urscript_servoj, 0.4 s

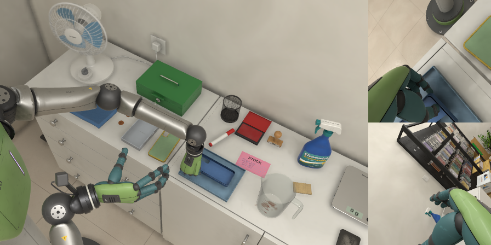R joints 58 31 -45 143 8 -85 136, 476 -29 506, 56 83 -6, 83 -55 9, 96, tips 15 -12 123, 21 106 124, 4 106 125, -13 107 122, -28 104 102. L joints 67 24 -77 54 77 -78 -106, 655 221 35, 41 34 -85, 56 64 52, 11, tips 15 -29 124, 15 -65 125, 7 -44 68, -10 -41 60, -22 -39 55. Camera 506 -490 1270, 8 60 -80, 100 -9 3
servoj([1.0167, 0.5371, -0.7799, 2.4966, 0.1401, -1.4777, 2.3771]) # right
rq_move(0) # right
set_thumb([0.015, -0.012, 0.123]) # right
set_index([0.021, 0.106, 0.124]) # right
set_middle([0.004, 0.106, 0.125]) # right
set_ring([-0.013, 0.107, 0.122]) # right
set_little([-0.028, 0.104, 0.102]) # right
servoj([1.1687, 0.4275, -1.3405, 0.9502, 1.3499, -1.3624, -1.8510]) # left
rq_move(227) # left
set_thumb([0.015, -0.029, 0.124]) # left
set_index([0.015, -0.065, 0.125]) # left
set_middle([0.007, -0.044, 0.068]) # left
set_ring([-0.010, -0.041, 0.060]) # left
set_little([-0.022, -0.039, 0.055]) # left

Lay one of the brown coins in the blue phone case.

servoj([1.0160, 0.5380, -0.7793, 2.4965, 0.1408, -1.4760, 2.3770]) # right
servoj([1.1974, 0.4127, -1.3242, 0.9454, 1.3735, -1.4377, -1.7868]) # left
rq_move(202) # left
set_thumb([0.015, -0.023, 0.124]) # left
set_index([0.015, -0.071, 0.125]) # left
set_middle([0.007, -0.045, 0.072]) # left
set_ring([-0.010, -0.040, 0.065]) # left
set_little([-0.021, -0.038, 0.058]) # left
